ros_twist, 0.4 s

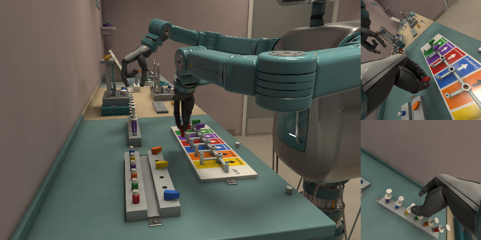R 632 -195 194, -2 24 -97, 100 10 0, 21, tips 15 22 124, 15 72 125, 6 44 74. L 481 18 96, 0 0 -100, -22 97 0, 7, tips 15 -34 124, 24 -55 126, 6 -57 125. Base. Camera 573 833 335, -10 -96 -26, -99 10 0

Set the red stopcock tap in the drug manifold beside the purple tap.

right_twist: {linear: {x: 0.000, y: 0.000, z: 0.000}, angular: {x: 0.00, y: 0.00, z: 0.00}}
right_gripper: {position: 0.021}
right_thumb: {thumb_x: 0.000, thumb_y: 0.000, thumb_z: 0.000}
right_index: {index_x: 0.000, index_y: 0.000, index_z: 0.000}
right_middle: {middle_x: 0.000, middle_y: 0.000, middle_z: 0.000}
left_twist: {linear: {x: -0.141, y: -0.153, z: 0.005}, angular: {x: 0.00, y: -0.02, z: -0.24}}
left_gripper: {position: 0.000}
left_thumb: {thumb_x: 0.000, thumb_y: 0.000, thumb_z: 0.000}
left_index: {index_x: 0.000, index_y: 0.000, index_z: 0.000}
left_middle: {middle_x: 0.000, middle_y: 0.000, middle_z: 0.000}
cmd_vel: {linear: {x: 0.000, y: 0.000}, angular: {z: 0.000}}
